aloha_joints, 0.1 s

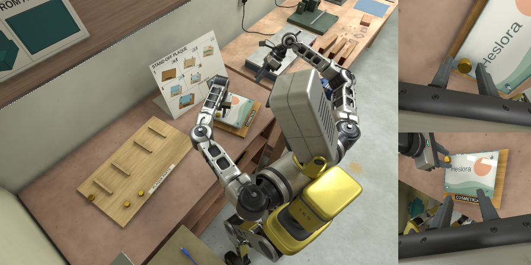R joints 89 56 -68 84 -65 88 -8, 501 -229 209, 10 58 -81, 68 -64 -37, 43. L joints 87 0 -83 56 84 -94 -169, 526 -25 58, 0 0 -100, -70 -72 0, 42. Torso joints 394. Base. Camera -90 514 1030, 48 -33 -81, -57 -82 0
[1.511, -0.006, -1.456, 0.970, 1.458, -1.633, -2.942, 0.38, 1.557, 0.970, -1.178, 1.471, -1.141, 1.533, -0.139, 0.39, 0.394, 0.000, 0.000, 0.000]

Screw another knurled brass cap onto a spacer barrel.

[1.560, 0.052, -1.450, 1.042, 1.498, -1.663, -2.857, 0.38, 1.558, 0.970, -1.178, 1.471, -1.141, 1.534, -0.137, 0.39, 0.393, 0.000, 0.000, 0.000]
